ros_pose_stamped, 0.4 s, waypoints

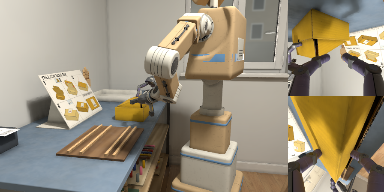R 391 54 107, 27 60 -76, -84 -23 -48, 56, tips 0 -36 146, 0 37 146. L 323 235 124, 82 -47 -34, 49 87 0, 24, tips 0 21 146, 0 -20 146. Base. Camera -266 1194 362, 49 -85 -18, -87 -50 -1
right_pose: {position: {x: 0.3912, y: 0.0540, z: 0.1068}, orientation: {x: -0.782, y: 0.516, z: 0.054, w: 0.345}}
right_gripper: {position: 0.0565}
right_thumb: {thumb_x: 0.0000, thumb_y: -0.0363, thumb_z: 0.1457}
right_index: {index_x: 0.0000, index_y: 0.0368, index_z: 0.1465}
left_pose: {position: {x: 0.3231, y: 0.2348, z: 0.1237}, orientation: {x: 0.208, y: 0.791, z: -0.148, w: 0.555}}
left_gripper: {position: 0.0240}
left_thumb: {thumb_x: 0.0000, thumb_y: 0.0208, thumb_z: 0.1459}
left_index: {index_x: 0.0000, index_y: -0.0198, index_z: 0.1464}
base: {forward: 0.0000, left: 0.0000, turn_left: 0.000}

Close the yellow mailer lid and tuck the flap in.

right_pose: {position: {x: 0.3816, y: 0.0518, z: 0.1035}, orientation: {x: -0.788, y: 0.529, z: 0.057, w: 0.309}}
right_gripper: {position: 0.0557}
right_thumb: {thumb_x: 0.0000, thumb_y: -0.0374, thumb_z: 0.1457}
right_index: {index_x: 0.0000, index_y: 0.0375, index_z: 0.1464}
left_pose: {position: {x: 0.3233, y: 0.2346, z: 0.1237}, orientation: {x: 0.208, y: 0.791, z: -0.148, w: 0.555}}
left_thumb: {thumb_x: 0.0000, thumb_y: 0.0210, thumb_z: 0.1459}
left_index: {index_x: 0.0000, index_y: -0.0203, index_z: 0.1465}
